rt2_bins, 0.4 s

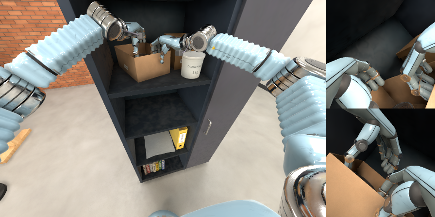R 676 -163 1405, 35 18 -92, 81 43 39, 35, tips 16 64 127, 25 115 127, 6 115 127, -11 116 122, -27 118 106. L 718 -75 1451, 35 -16 -92, -84 38 -39, 101, tips 16 -30 127, 25 -148 127, 6 -148 127, -11 -149 122, -28 -151 106. Camera 94 -23 1579, 72 -20 -66, -27 -96 0

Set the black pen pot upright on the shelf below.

0 128 128 128 128 128 131 212 128 133 128 128 122 128 128 123 128 128 123 128 128 122 128 137 125 93 132 134 131 16 128 128 128 128 128 128 128 128 128 128 128 128 128 128 128
